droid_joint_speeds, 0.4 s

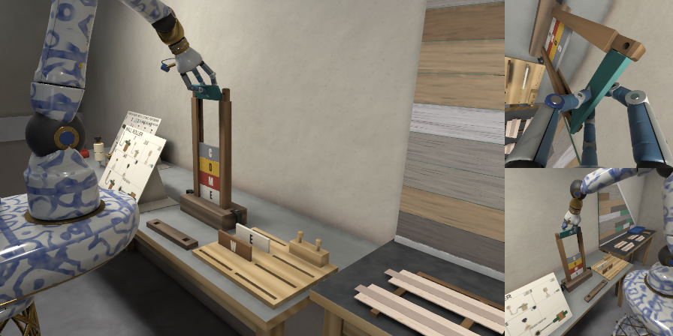R joints -3 10 26 97 -29 47 45, 572 168 417, 56 -4 -83, 83 -4 56, 19, tips 0 -5 145, 20 12 146, -20 13 147. Torso joints 592. Base. Camera -173 -824 497, 67 69 -27, 72 -70 2

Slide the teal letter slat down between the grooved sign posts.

[0.05, 0.45, 0.05, -0.79, 0.38, 0.85, -0.45, 0.97, 0.000, 0.000, 0.000, 0.000, 0.000, 0.000, 0.000, 0.000, 0.000, 0.000, 0.000, 0.000, 0.000]
